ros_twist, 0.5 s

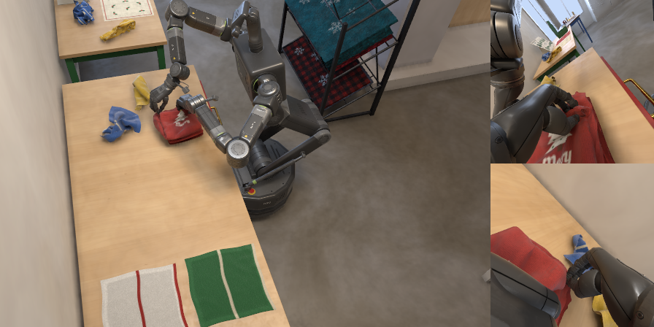R 530 13 860, 12 2 -99, 96 24 12, 0, tips 15 44 122, 22 52 125, 5 52 125, -13 47 122, -28 50 110. L 393 40 851, 3 -17 -98, -17 97 -18, 2, tips 17 -41 123, 27 -58 126, 3 -59 126, -13 -52 122, -28 -53 110. Base. Camera 690 1542 2383, -24 -57 -78, -95 31 6

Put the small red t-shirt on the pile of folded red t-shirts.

right_twist: {linear: {x: -0.031, y: -0.012, z: -0.010}, angular: {x: 0.09, y: -0.33, z: 0.00}}
right_gripper: {position: 0.000}
right_thumb: {thumb_x: 0.001, thumb_y: 0.003, thumb_z: -0.001}
right_index: {index_x: -0.001, index_y: -0.002, index_z: 0.000}
right_middle: {middle_x: 0.000, middle_y: 0.000, middle_z: 0.000}
right_ring: {ring_x: 0.000, ring_y: 0.000, ring_z: 0.000}
right_little: {little_x: 0.000, little_y: 0.000, little_z: 0.000}
left_twist: {linear: {x: 0.000, y: 0.000, z: 0.000}, angular: {x: 0.00, y: 0.00, z: 0.00}}
left_gripper: {position: 0.000}
left_thumb: {thumb_x: 0.000, thumb_y: 0.000, thumb_z: 0.000}
left_index: {index_x: 0.000, index_y: 0.000, index_z: 0.000}
left_middle: {middle_x: 0.000, middle_y: 0.000, middle_z: 0.000}
left_ring: {ring_x: 0.000, ring_y: 0.000, ring_z: 0.000}
left_little: {little_x: 0.000, little_y: 0.000, little_z: 0.000}
cmd_vel: {linear: {x: 0.000, y: 0.000}, angular: {z: 0.000}}
